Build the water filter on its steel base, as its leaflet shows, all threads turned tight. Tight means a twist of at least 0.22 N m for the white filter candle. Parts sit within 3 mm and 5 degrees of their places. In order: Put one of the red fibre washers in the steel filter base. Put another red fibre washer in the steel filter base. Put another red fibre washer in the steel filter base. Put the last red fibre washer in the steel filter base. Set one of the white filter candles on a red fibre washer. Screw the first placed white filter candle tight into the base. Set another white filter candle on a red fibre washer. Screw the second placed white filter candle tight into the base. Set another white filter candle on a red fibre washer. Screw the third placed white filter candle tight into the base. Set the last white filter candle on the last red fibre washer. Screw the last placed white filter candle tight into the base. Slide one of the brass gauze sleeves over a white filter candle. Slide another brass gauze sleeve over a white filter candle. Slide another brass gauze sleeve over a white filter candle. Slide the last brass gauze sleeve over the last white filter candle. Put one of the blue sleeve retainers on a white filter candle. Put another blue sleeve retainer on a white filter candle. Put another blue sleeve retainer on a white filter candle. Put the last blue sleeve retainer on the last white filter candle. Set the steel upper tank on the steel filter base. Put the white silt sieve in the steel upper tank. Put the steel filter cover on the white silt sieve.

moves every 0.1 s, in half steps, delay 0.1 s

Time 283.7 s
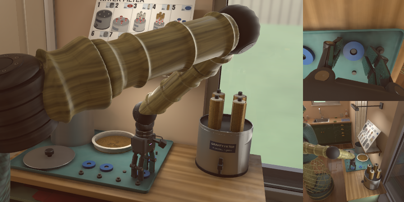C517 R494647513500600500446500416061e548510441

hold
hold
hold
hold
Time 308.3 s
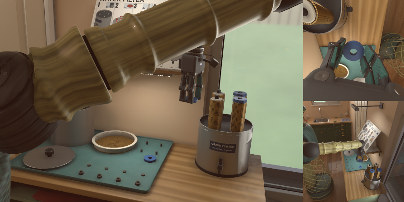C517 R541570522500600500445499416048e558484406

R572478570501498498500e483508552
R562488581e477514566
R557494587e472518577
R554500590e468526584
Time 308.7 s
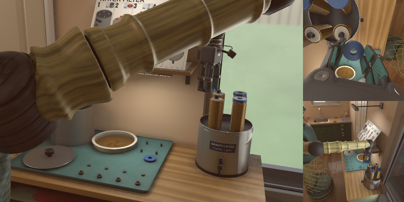C517 R554566536499600499446499416048e553487420

R550506588
R544510582
R532512561
R517514536
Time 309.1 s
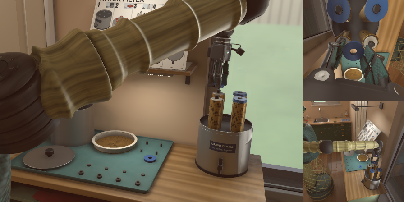C517 R566567554499600499446499416048e546494437

R506508516
R500502504
hold
hold
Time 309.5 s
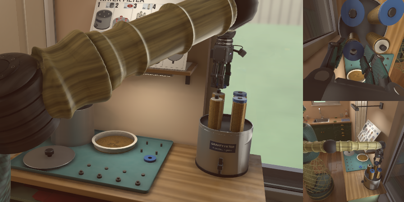C517 R567569557500600500446500416048e545495439

hold
hold
R497498501
R496498500
R496498500
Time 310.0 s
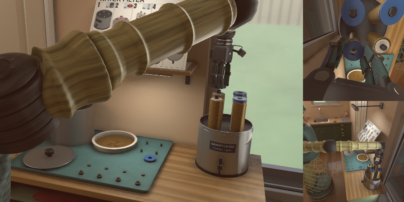C517 R567569557500600500446500416048e544495440

hold
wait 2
R498506499
R498514499
R498520499
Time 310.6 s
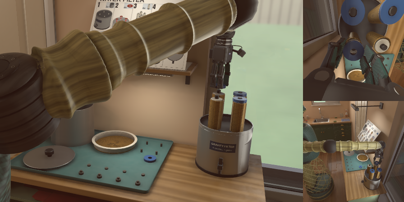C517 R567570557500600500446500416048e545496440

R500520500
R500518500
R498514499
hold
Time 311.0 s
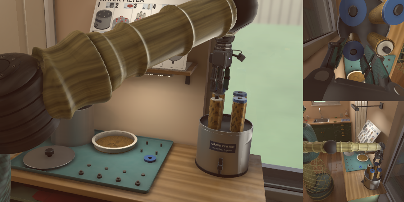C517 R567575557500600500446500416048e545497440

hold
hold
hold
R498500499500500500512
hold
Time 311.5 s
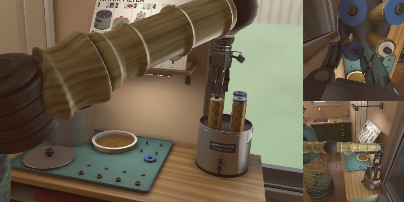C517 R567575557500600500446500416048e545497440

hold
hold
R498496499
R494484493500494500500e508498488
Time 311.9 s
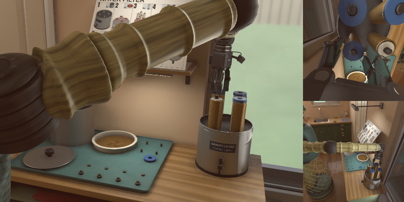C517 R567575557500600500446500416060e545497440

R491472481500486500500
R480464452501472498500
R468462426501458498500
R460466409500448500500e543468405
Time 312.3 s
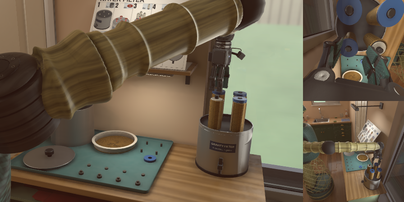C517 R563568547502600501465501406060e550491428

R457478406498442499500e544484403
R453506411498440499500e540496413
R445530418498442499500e534506425
R441552432499448497500e527516446
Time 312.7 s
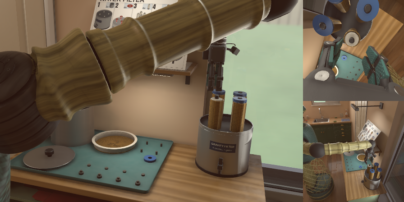C517 R554568530503600501503501400060e559489408

R441570445499458497503e520522465
R444582459498476499500e514524484
R446588469498494499503e509524500
R448590474e506522507
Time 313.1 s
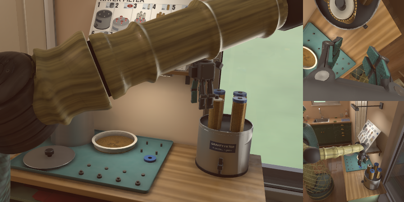C517 R542584518505600502528500404065e562494404

R448592479e503524517
R448592483e500526524
R451594487499500502504e498528530
R450594493499498502500e497534536
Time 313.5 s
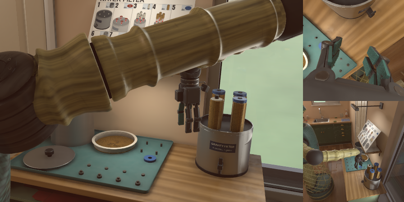C517 R531604514505600501527500404068e562500409

R446592498501496503500e494536543
R443590505501494503500e488534551
R441584515499494502500e482536560
R438572536499494502500
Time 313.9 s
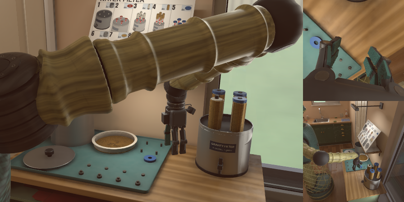C517 R519625514503600501531500405069e559507421

R440554556500494504500
R446524576500494504500
R453500589501494503500e455516574
R456494592e454522572
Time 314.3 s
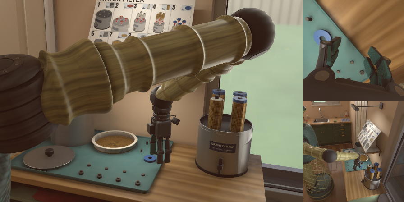C517 R506634531501600500535500406069e550512439

R461500586500498500500e454524567
R475512561
R488520532502500501500
R498514510
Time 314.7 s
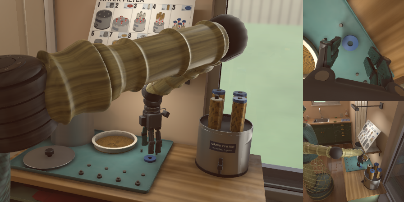C517 R500636544501600499536499407069e542517450

hold
R500498500
hold
R500502500
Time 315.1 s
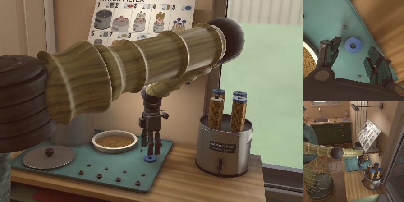C517 R500637545500600500536500407069e542518450

R500508500
R497518501
R497532501
R500542500
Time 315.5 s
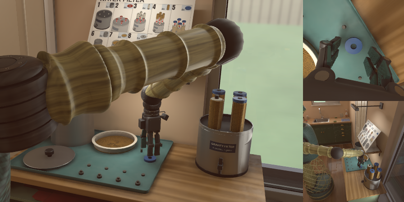C517 R499640545500600500536500407069e542520452

R500536500
R498524499500500500492e498516504
R498512499e503514499
Re503508497
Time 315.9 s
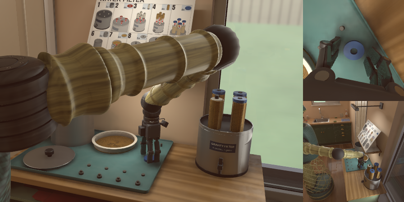C517 R499647545500600500536500407063e541524453

R500500500
hold
R500498500500500500477
hold
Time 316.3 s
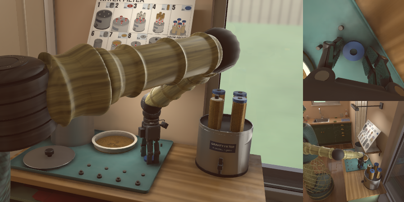C517 R500648545500600500536500407058e541524453

hold
hold
hold
hold
R497484501
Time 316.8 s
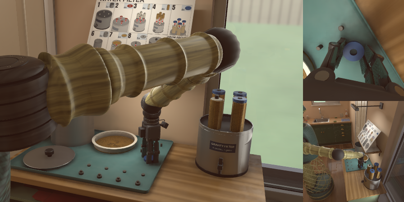C517 R500647545500600500536500407047e541524453

R499468497
R506456487
R514456469
R530464443500498500500
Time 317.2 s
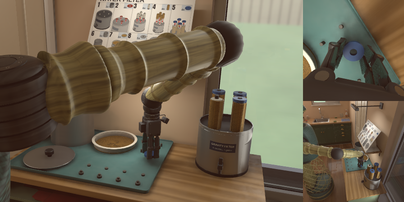C517 R502638540500600500536500407047e544517449

R542478418e551474426
R549482410e557480414
R555478413e553482412
R557456432e545476415
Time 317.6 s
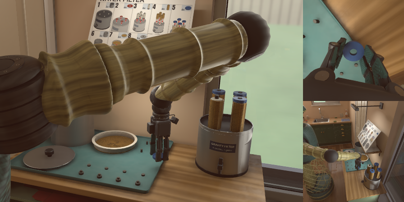C517 R513633521500600501537501407047e555512431

R556436449e537470418
R557418466e528468429
R555410481498498499500e519466438
R551406494e512466449
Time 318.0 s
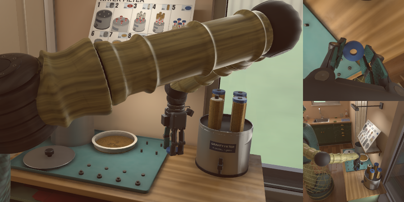C517 R526615515500600501538501407047e562505414

R548406502e507470459
R547402508e504470467
R545402512e501470474
R546404514e498472479
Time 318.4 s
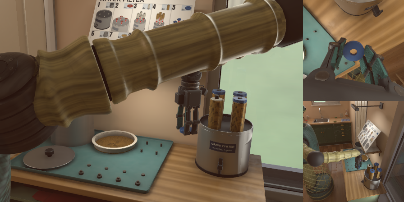C517 R536594516500600500538500407047e563499406

R547404517500502500500e496472485
R547408521e494476493
R551410528e492478503
R555420538
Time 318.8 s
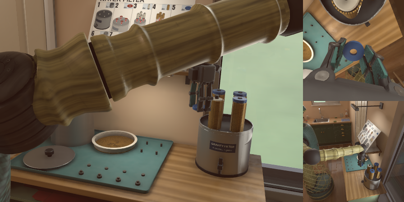C517 R548574521500600500537501407047e562493403

R557436548
R557464559
R553488563e480508559
R538508552
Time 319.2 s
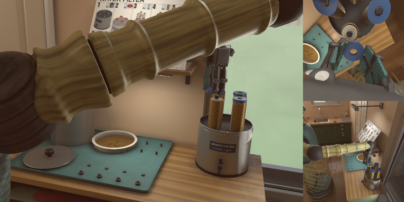C517 R560567534499600500537500407047e558492413

R521516531
R508510512
hold
R498500499
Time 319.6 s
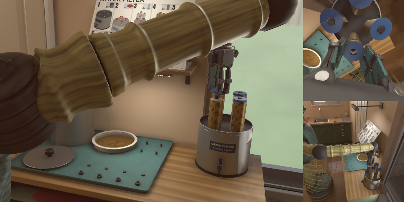C517 R562569537500600500537500407047e557493417

hold
hold
hold
R496504500
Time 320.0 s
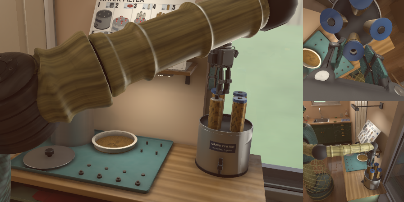C517 R562569537500600500537500407047e557494417

R494510499
R494514499
R498516499
R498516499
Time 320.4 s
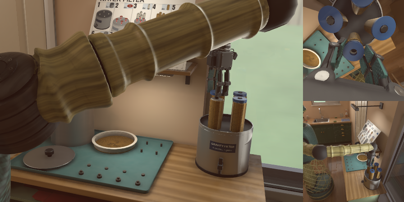C517 R561573537500600500537500407047e557494418

R498514499
R497512501
R497510501
hold
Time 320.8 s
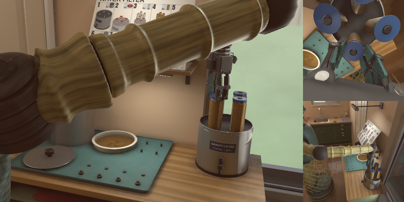C517 R561576537500600500537500407047e557495418

hold
R498500499500502500513
hold
R500500500500500500500
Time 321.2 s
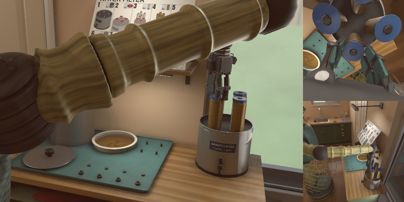C517 R561576537500600500536500407060e557495418

hold
R496496498
R493484492
R484472482e507492479
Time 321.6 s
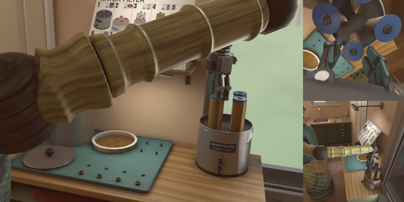C517 R561575536500600500536500407060e558495417

R464464459500502500500e513484456
R444462435500506500500e518478436
R431468425500508500500
R423478428500510500500
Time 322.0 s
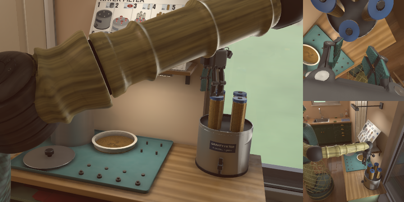C517 R548567522501600501532501405060e561490405

R408492447497514501500
R395502470497516501500e494482495
R389508489498516499500e487484518
R387510502498516499500e480480535
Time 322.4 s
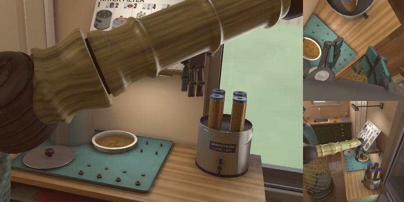C517 R526567516502600501521500402060e560486401

R388512509499516502500e474476548
R389516513499516502494e469476554
R391516519500518500500e463478562
R389518522500518500495e459480567
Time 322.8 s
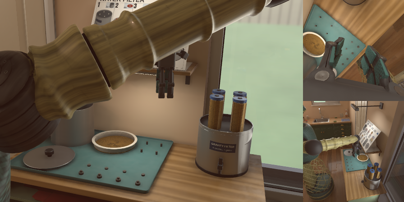C517 R505571518502600500509500400054e553480413

R390518525499518502500e455480570
R392518526499516502496e452482573
R395518529500516500500e447484573
R395520529502516501496e446490572
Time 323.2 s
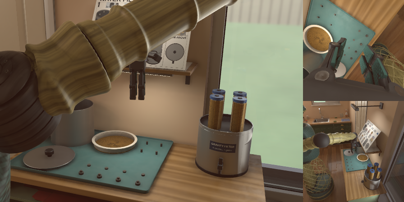C517 R478575525503600500495500400044e542476430

R395520529501514503500e441492572
R394520531499514502497e437492572
R395520534500512500500e434498573
R395520534502512501496e431500570
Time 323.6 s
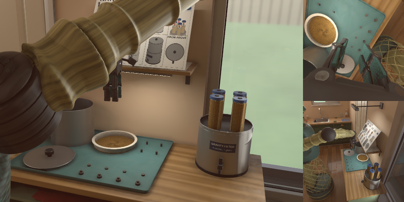C517 R455580532502600499485500401036e528475446

R397520533501512503500e430502567
R397520534501510503500e428508566
R398520537502510501500e425510563
R398522537502510501500e422514561
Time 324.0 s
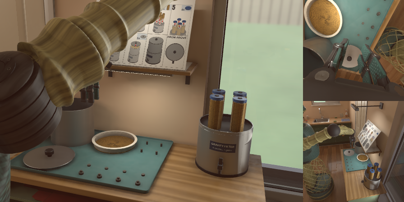C517 R432585540502600499476500403035e511476461

R399522540502508501500e421516559
R400520542501508503500e420520556
R402522546501508503500e419526553
R409522551502508501500e418530551
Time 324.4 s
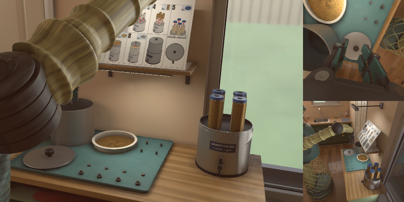C517 R411590549501600499470499405035e493480474

R421522559502506501500e424536547
R439522567502506501500e434540540
R464528574502506501500e443550538
R485534577502506501500e457554533
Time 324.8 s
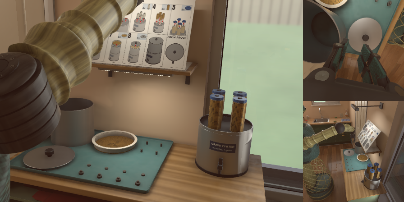C517 R399594562501600499466499406035e477490484

R497538556
R500536529
R502520510
R504506502
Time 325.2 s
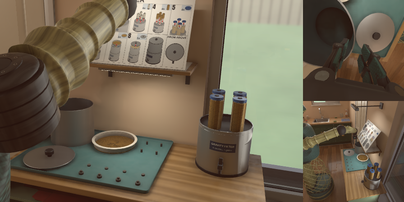C517 R398601570500600499465499406035e473497488

hold
hold
hold
hold
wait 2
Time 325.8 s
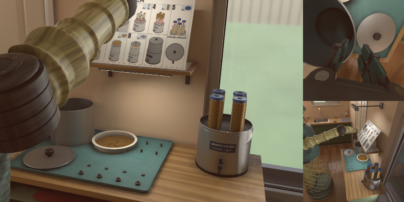C517 R399602570500600500465500406035e473497487

hold
R502512501
R504528502
R502544501
R500552500e499532508
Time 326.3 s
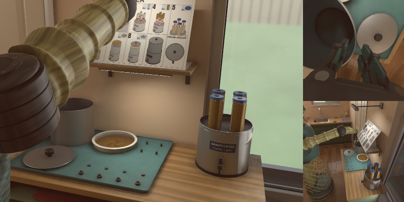C517 R399609570500600500465500406035e472500488

R500546500e499530508
R500534500e498520505
R501516498e501510503
hold
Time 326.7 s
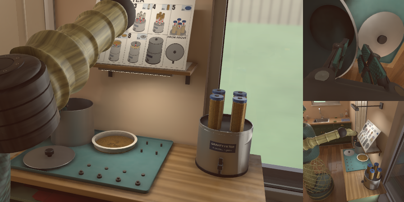C517 R399615570500600500465500406035e472505490

hold
R500500500500500500481
hold
R500502500
